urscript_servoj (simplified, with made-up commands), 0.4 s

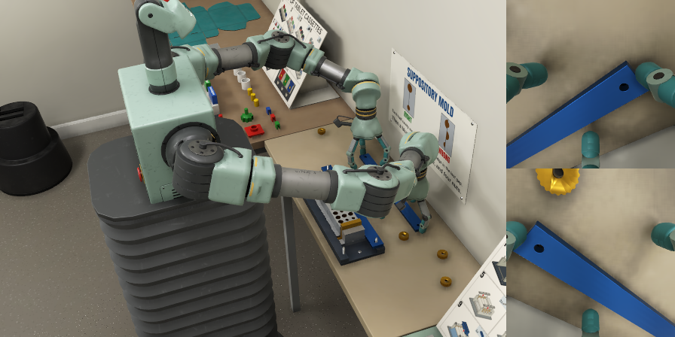R joints 73 18 -91 63 -121 88 95, 586 -97 22, -3 11 -99, -26 96 12, 111, tips 0 -65 147, 54 31 147, -54 31 147. L joints 80 24 -106 65 -105 76 96, 592 166 20, -2 -11 -99, 21 97 -12, 81, tips 0 49 147, 42 -24 147, -42 -24 147. Torso joints 454. Base. Camera -49 -1193 1164, 16 78 -61, 96 -28 -10
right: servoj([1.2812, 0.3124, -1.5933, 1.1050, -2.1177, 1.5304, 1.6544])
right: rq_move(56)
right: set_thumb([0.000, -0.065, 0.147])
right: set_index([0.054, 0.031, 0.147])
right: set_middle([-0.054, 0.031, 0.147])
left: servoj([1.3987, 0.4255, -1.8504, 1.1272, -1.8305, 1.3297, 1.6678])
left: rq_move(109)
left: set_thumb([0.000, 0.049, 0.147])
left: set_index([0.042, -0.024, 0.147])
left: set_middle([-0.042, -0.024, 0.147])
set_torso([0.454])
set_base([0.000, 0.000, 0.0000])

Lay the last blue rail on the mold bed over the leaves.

right: servoj([1.2822, 0.3244, -1.5908, 1.1192, -2.1143, 1.5297, 1.6512])
right: rq_move(65)
right: set_thumb([0.000, -0.057, 0.147])
right: set_index([0.054, 0.032, 0.147])
right: set_middle([-0.055, 0.031, 0.147])
left: servoj([1.4002, 0.4446, -1.8491, 1.1357, -1.8256, 1.3295, 1.6536])
left: rq_move(115)
left: set_thumb([0.000, 0.044, 0.146])
left: set_middle([-0.041, -0.024, 0.147])
set_base([0.000, 0.000, 0.0003])
